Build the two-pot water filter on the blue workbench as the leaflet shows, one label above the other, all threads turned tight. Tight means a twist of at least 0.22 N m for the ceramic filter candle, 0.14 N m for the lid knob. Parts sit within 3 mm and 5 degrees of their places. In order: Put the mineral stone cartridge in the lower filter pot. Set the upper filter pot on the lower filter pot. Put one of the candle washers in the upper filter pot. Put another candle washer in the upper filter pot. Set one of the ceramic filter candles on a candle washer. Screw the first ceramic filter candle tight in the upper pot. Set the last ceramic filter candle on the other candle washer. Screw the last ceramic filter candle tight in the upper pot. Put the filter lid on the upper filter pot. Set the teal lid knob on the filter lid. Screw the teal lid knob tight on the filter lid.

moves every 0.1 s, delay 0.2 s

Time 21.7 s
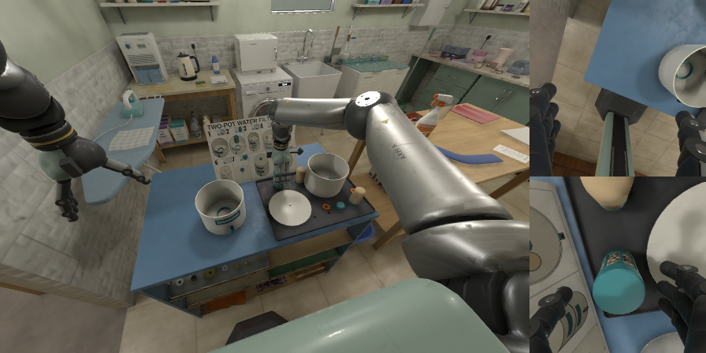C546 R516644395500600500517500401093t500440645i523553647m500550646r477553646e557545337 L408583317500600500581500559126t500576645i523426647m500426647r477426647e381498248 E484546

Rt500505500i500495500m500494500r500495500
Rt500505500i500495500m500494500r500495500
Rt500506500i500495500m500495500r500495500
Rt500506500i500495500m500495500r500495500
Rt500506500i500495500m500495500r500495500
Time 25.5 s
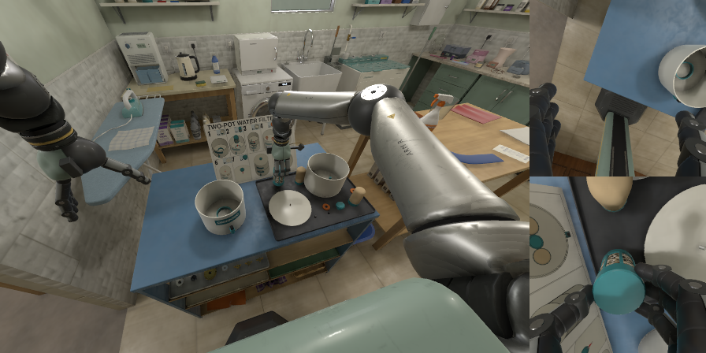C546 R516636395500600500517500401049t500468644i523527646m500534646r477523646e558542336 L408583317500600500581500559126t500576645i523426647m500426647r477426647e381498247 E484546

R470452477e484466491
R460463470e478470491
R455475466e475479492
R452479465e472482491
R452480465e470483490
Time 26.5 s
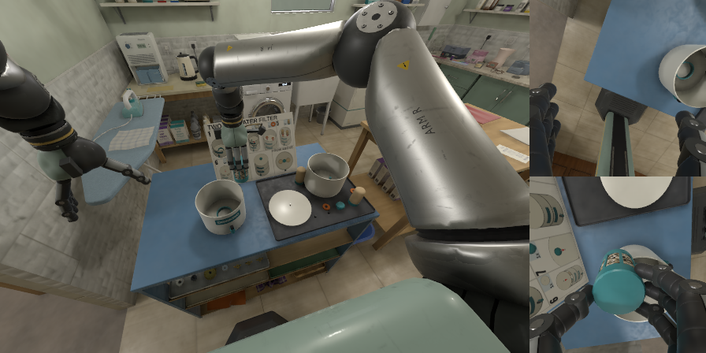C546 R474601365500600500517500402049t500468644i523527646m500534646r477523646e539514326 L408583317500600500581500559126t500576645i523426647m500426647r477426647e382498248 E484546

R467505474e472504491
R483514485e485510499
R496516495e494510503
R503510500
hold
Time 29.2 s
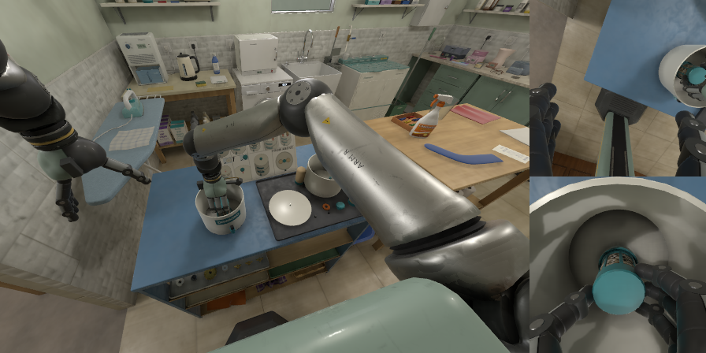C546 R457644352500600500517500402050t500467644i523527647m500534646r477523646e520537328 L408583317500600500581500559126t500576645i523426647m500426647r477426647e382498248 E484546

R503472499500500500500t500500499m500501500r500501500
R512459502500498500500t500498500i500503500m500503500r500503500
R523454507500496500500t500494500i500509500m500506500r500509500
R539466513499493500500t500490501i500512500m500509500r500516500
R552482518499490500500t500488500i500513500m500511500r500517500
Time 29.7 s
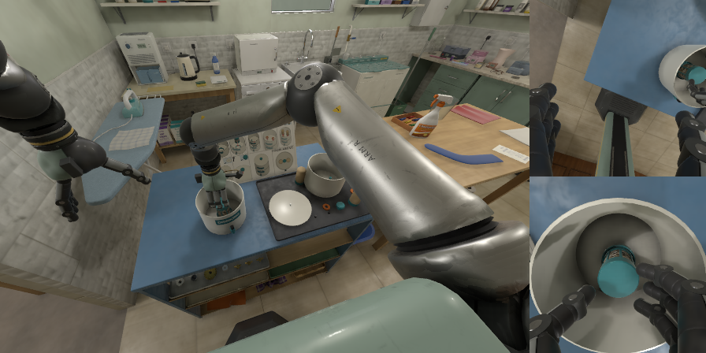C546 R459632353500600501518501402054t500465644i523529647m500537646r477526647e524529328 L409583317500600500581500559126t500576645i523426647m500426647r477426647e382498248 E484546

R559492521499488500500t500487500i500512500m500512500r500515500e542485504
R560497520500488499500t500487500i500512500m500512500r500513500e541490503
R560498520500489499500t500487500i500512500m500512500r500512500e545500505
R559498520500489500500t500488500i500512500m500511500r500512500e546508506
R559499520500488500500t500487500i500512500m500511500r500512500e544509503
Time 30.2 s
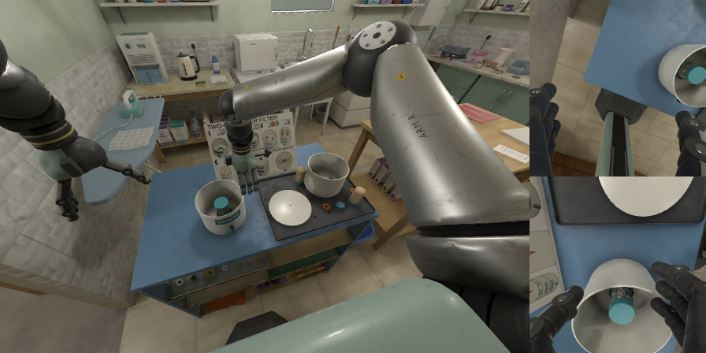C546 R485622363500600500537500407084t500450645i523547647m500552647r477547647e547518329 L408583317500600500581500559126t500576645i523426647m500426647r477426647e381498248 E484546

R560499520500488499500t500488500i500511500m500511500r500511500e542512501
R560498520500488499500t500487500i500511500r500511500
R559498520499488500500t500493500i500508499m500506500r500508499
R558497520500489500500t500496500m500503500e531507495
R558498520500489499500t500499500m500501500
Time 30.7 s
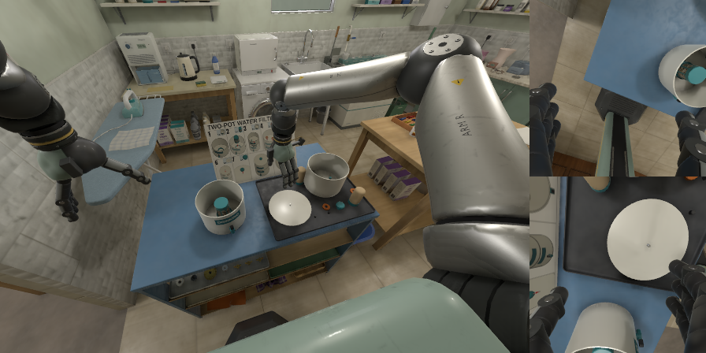C546 R518622375500600500556500417120t500432645i523566647m500570647r477566647e573522330 L408583317500600500581500559126t500576645i523426647m500426647r477426647e381498248 E484546

R560499520500488499500m500498500
R559498521500488500500m500497500e521509495
R558498520500488500500e517510496
R555498518500489499500
R545497515501491499500
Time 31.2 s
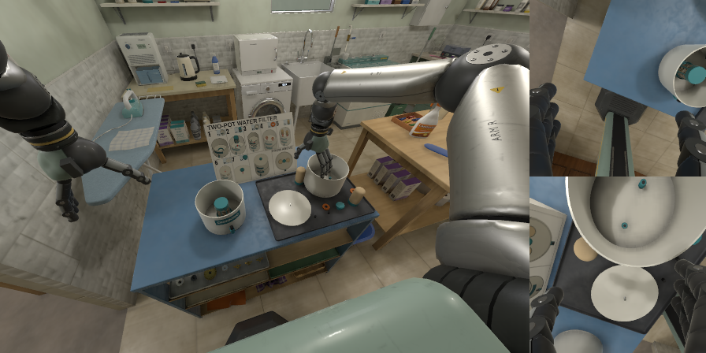C546 R550621387499600500573500432124t500428645i523570646m500570647r477570646e589526326 L408583317500600500581500559126t500576645i523426647m500426647r477426647e381498248 E484546

R532498511501493500500
R516498505
hold
hold
R499499498
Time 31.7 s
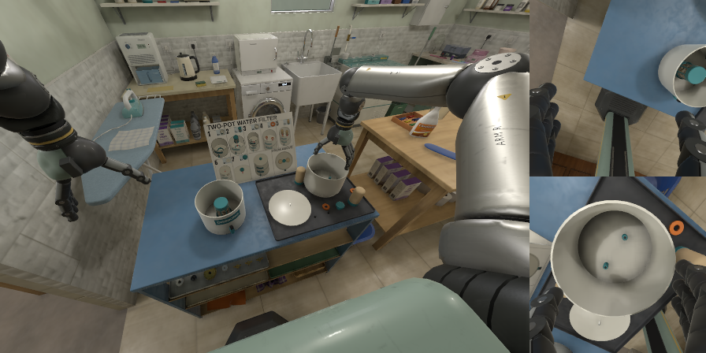C546 R571621394499600500583501444124t500428645i523570646m500570647r477570646e592527325 L408583317500600500581500559126t500576645i523426647m500426647r477426647e381498248 E484546

hold
R500499499
R500497499 L500497499
R500492498e497497503 L500492499e501493503
R500484498e497489503 L500485498e501485503
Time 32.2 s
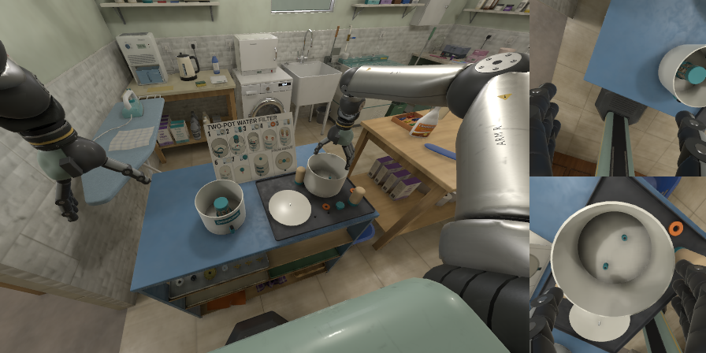C546 R571621394500600500582500443124t500428645i523570646m500570647r477570646e593527325 L408583317500600500581500559126t500576645i523426647m500426647r477426647e381498248 E484546

R500477498e496482503 L500478498e501480502
R500474498e496479502 L500474498e502478502
R500475498e495480502 L499475498e502478503
R500478499e495481503 L499479499e501480503
R499479499e495481503 L500480499e501480503
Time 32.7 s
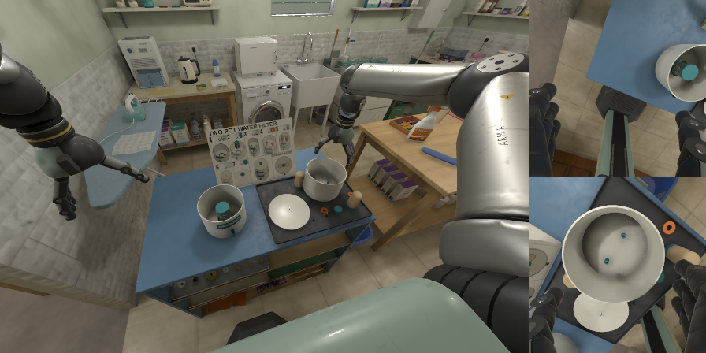C546 R571619394500600500582500443124t500428645i523570646m500570647r477570646e593528325 L408581317500600500581500559126t500576645i523426647m500426647r477426647e381499247 E484546

R499479499e496481503 L500480499e501480503
R500479498e496481502 L500479498e501480503
R500481498e496482502 L500481498e501481503
R500482498e496484503 L500483498e500482503
R500487498e496486504 L500487498e499484504
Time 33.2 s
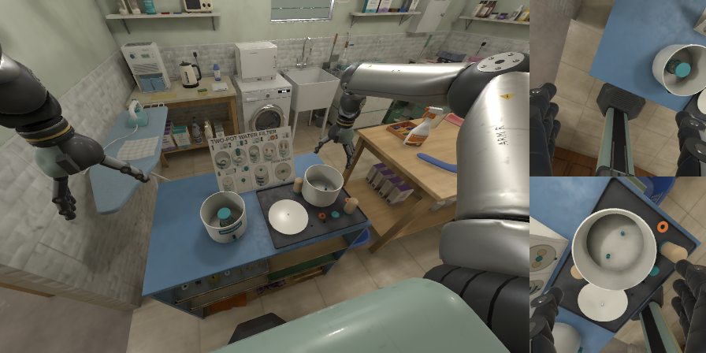C546 R571619394500600500582500443124t500428645i523570646m500570647r477570646e593528324 L408581317500600500581500559126t500576645i523426647m500426647r477426647e382499247 E484546

R500494499
hold
hold
hold
hold
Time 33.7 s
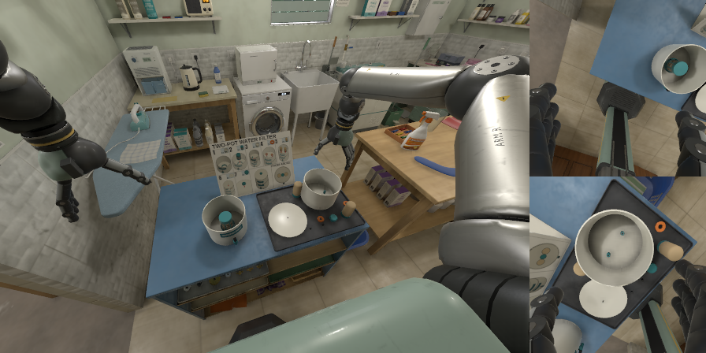C546 R571621394500600500582500443124t500428645i523570646m500570647r477570646e593528325 L408583317500600500581500559126t500576645i523426647m500426647r477426647e381498248 E484546

R500507497
R499518497500500499500e497514506
R498530498e497522508
R499538499500499500500e497526508
R500539499e498528507
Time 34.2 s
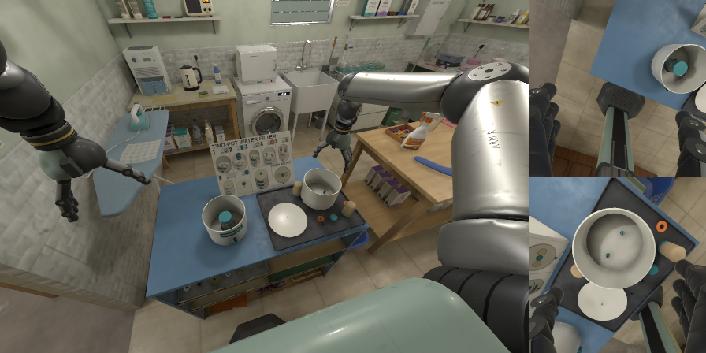C546 R571626394500600500583500444124t500428645i523570646m500570647r477570646e593530326 L408583317500600500581500559126t500576645i523426647m500426647r477426647e381498248 E484546

R500534498e497525506 L500499499
R500524498e497517504
R500514498
R499506498
R499501498
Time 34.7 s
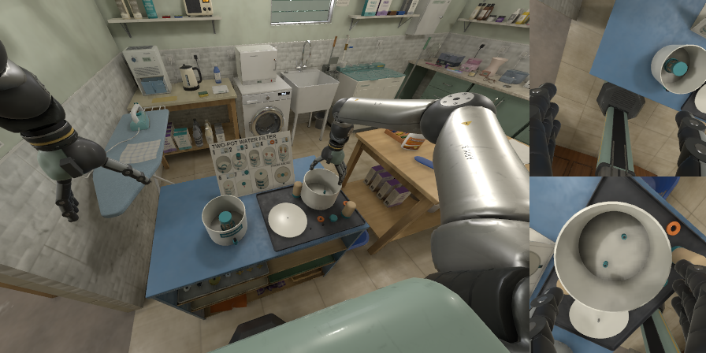C546 R571645394500600500583500444124t500428645i523570646m500570647r477570646e593543328 L408583317500600500581500559126t500576645i523426647m500426647r477426647e381498247 E484546

hold
hold
hold
R499510504e490514506
R499523508e484525509
R499537505e483529509
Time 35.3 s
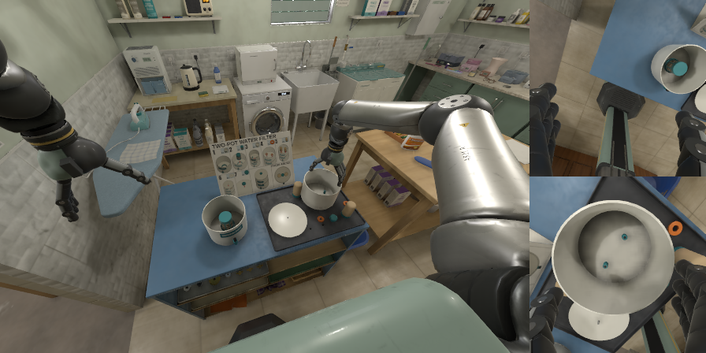C546 R571646394500600500583500444124t500428645i523570646m500570647r477570646e593544328 L408583317500600500581500559126t500576645i523426647m500426647r477426647e381498248 E484546

R499542502e484528506
R500534499e487521505
R501522498
R501509498
R500502497501500500500
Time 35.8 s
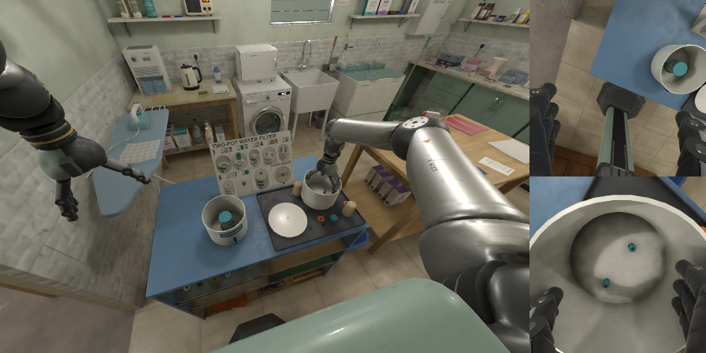C546 R571665396500600499583499444124t500428645i523570646m500570647r477570646e586557331 L408583317500600500581500559126t500576645i523426647m500426647r477426647e381498247 E484546

hold
hold
hold
hold
Rt500488496i500508498m500509497r500508498
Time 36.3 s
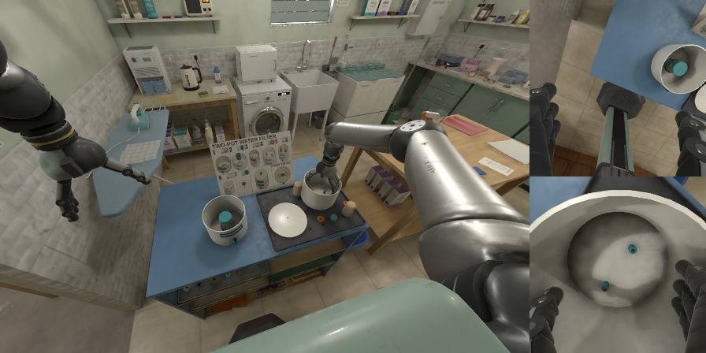C546 R571667397500600500583500444124t500428645i523570646m500570647r477570646e586558332 L408583317500600500581500559126t500576645i523426647m500426647r477426647e381498248 E484546

Rt500484493i500511496m500513495r500512496
Rt500485493i500511496r500511496
Rt500485490i500512494m500509496r500512494
Rt500481487i500516492m500508496r500517491
Rt500477484i500517491m500510496r500517491
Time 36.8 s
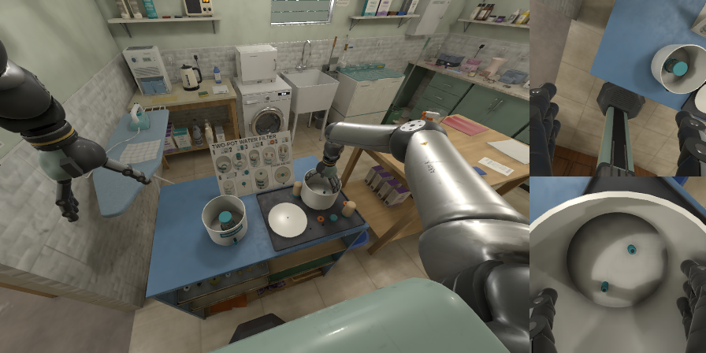C546 R571667397500600500583500444126t500422644i523575645m500579643r477575645e586558332 L408583317500600500581500559126t500576645i523426647m500426647r477426647e381498248 E484546

Rt500475482i500517490m500511494r500517490
Rt500474482i500517491m500514492
Rt500472481m500517489
hold
hold
hold
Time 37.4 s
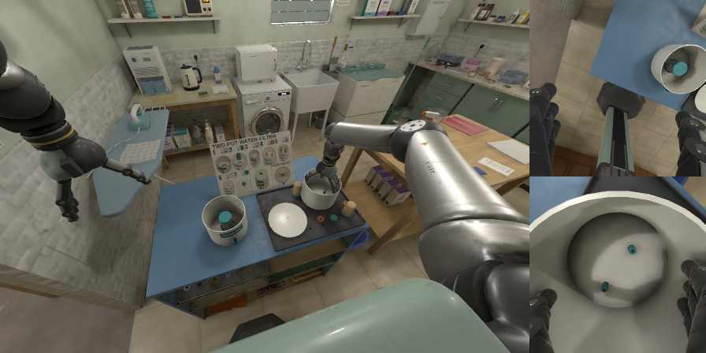C546 R571667397500600500583500444126t500422642i523575645m500580644r477576644e586558331 L408583317500600500581500559126t500576645i523426647m500426647r477426647e381498247 E484546

hold
R498498499
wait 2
R499498498
hold
R499496498
R499486498
R500471498
R500454498 L499499497
R499441497
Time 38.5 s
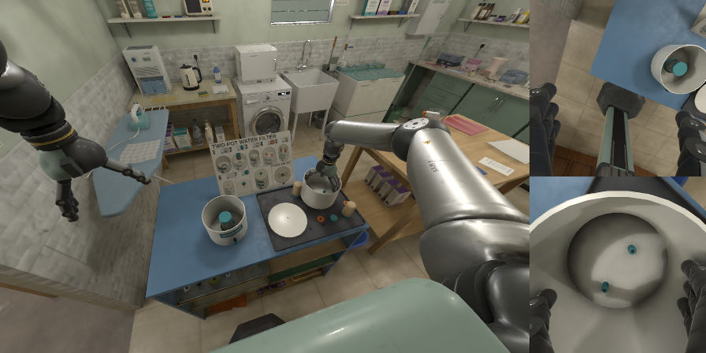C546 R570664396500600500583500444126t500422642i523575645m500580644r477576644e586557331 L408583317500600500581500559126t500576645i523426647m500426647r477426647e381498247 E484546

R496435496500502500500
R491437495500506500500
R476449489500518500500
R459462483499530500500e490481501
R447478478499538500500e484488505
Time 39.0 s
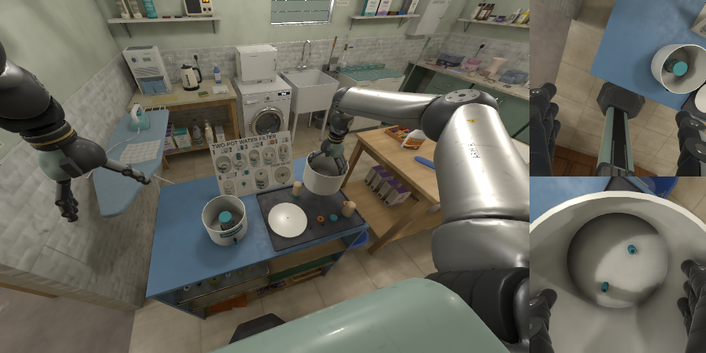C546 R568634396500600501578501438126t500422642i523575645m500580643r477576644e592542328 L408583317500600500581500559126t500576645i523426647m500426647r477426647e381498247 E484546

R442491476500541500500e481498508
R442497476500542500500e477499509
R444497476500542500500e472494509
R444497476500542500500e467488508
R443497476501543501500e464486507
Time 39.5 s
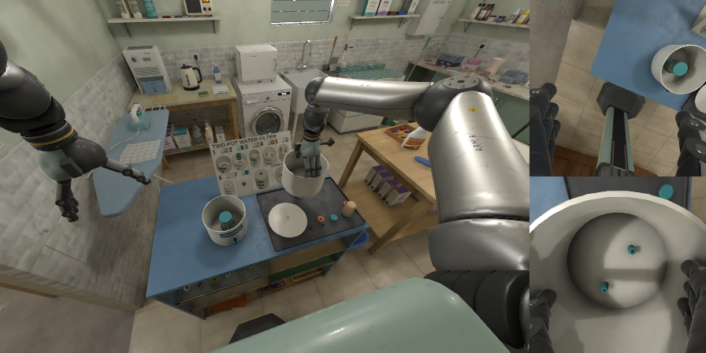C546 R539627384501600500515500401126t500422642i523575645m500580643r477576644e587536329 L408583317500600500581500559126t500576645i523426647m500426647r477426647e381498247 E484546

R443496476501543501500e462491507
R443497475500543500500e460498507
R442497475500544500500e456500506
R442498476500544501500e455495502
R442497476501544501500e453500501
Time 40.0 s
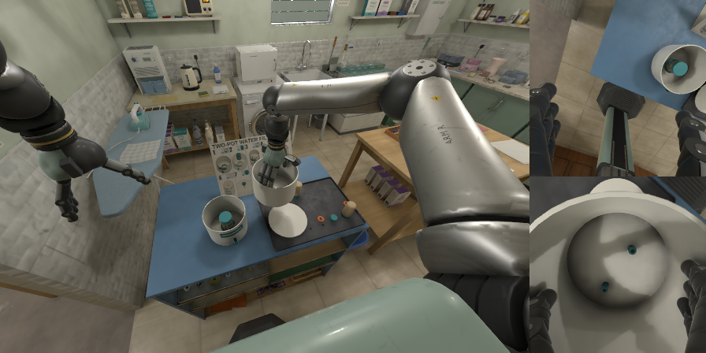C546 R507627372501600500437501422126t500422642i523575645m500580643r477576644e569532333 L408583317500600500581500559126t500576645i523426647m500426647r477426647e381498247 E484546

R444496476501543501500e452502499
R443497475500542501500e450500495
R444497476500542501500e448499491
R448497477501540501500e450502489
R453497480501536501500e455505488
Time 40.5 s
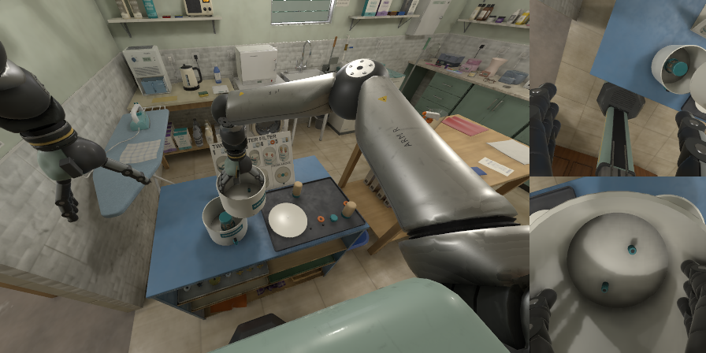C546 R475627359501600499400501495126t500422642i523575645m500580643r477576644e543531333 L408583317500600500581500559126t500576645i523426647m500426647r477426647e382498247 E484546

R470502487500524501500e469506491
R487507493500512501500
R499506498
hold
R503497499500500500500
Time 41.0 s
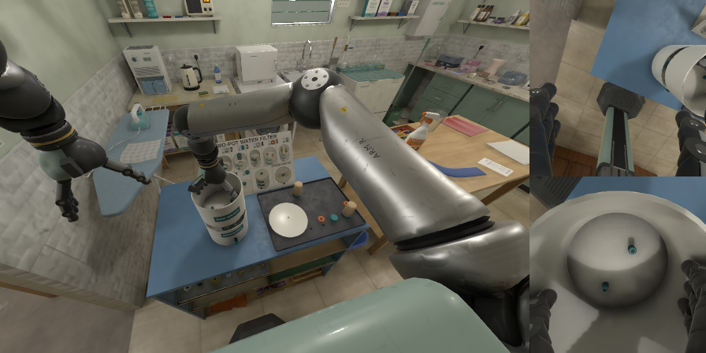C546 R458630352500600499409500541126t500422642i523575645m500580643r477576644e525533329 L409583317500600500581500559126t500576645i523426647m500426647r477426647e382498248 E484546

hold
R500497498501500500500
R501499498
R502501498
R503503499
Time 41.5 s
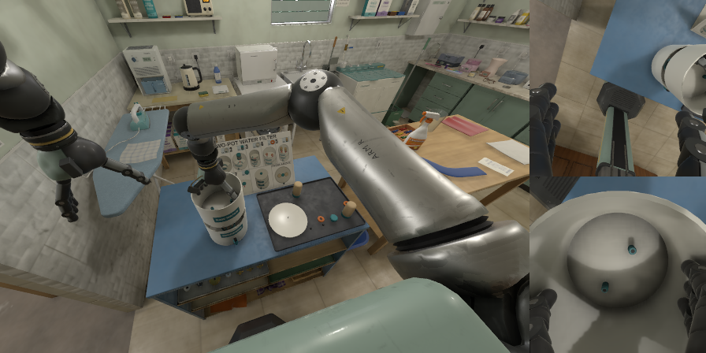C546 R457630352500600500409500542126t500422642i523575645m500580643r477576644e524534329 L408583317500600500581500559126t500576645i523426647m500426647r477426647e382498247 E484546

R502503499
R502502499
R501502498501500500500
R501502498
R501502498
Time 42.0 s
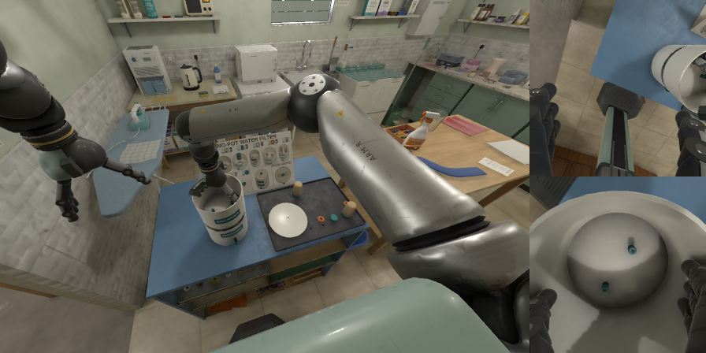C546 R457633352500600500409500542126t500422642i523575645m500580643r477576644e524535329 L408583317500600500581500559126t500576645i523426647m500426647r477426647e382498247 E484546

R502502499
R502503499
R502503499
R502502499
R502502499
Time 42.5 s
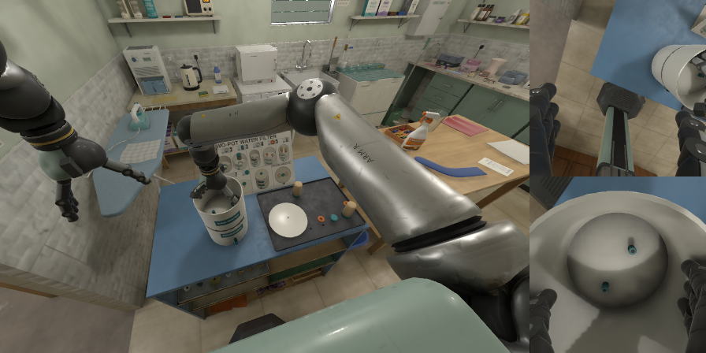C546 R457636352500600501409500542126t500422642i523575645m500580643r477576644e524537329 L408583317500600500581500559126t500576645i523426647m500426647r477426647e382498247 E484546

R502502499
R502502499
R502503499
R502504498
R501497499500500500500
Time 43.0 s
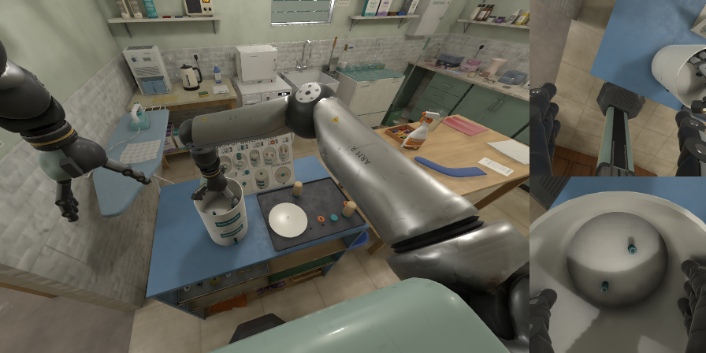C546 R457638352500600500409500542126t500422642i523575645m500580643r477576644e524539330 L408583317500600500581500559126t500576645i523426647m500426647r477426647e382498248 E484546

hold
R501497499
hold
hold
hold
R502497498500500499500t500493498i500497501m500495502r500495502
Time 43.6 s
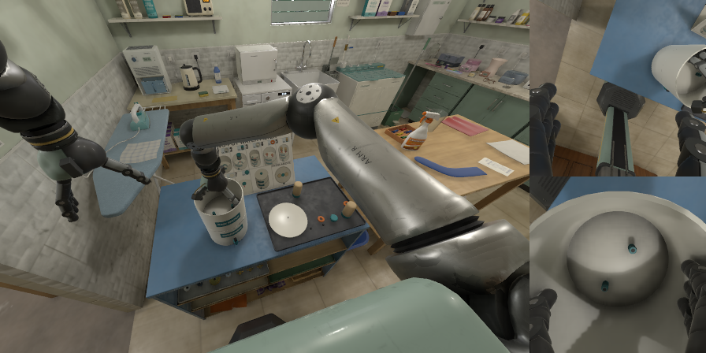C546 R457638352500600500409500542126t500422642i523575645m500580643r477576644e524539330 L408583317500600500581500559126t500576645i523426647m500426647r477426647e382498247 E484546

R502496498t500508503i500492501m500489503r500490502
R502495498t500512503i500489501m500485503r500487502
R502499498t500516503i500488501m500486502r500487501
R502498499t500513501i500489500m500488500r500488500
R502494500t500509500i500489500m500489500r500489500
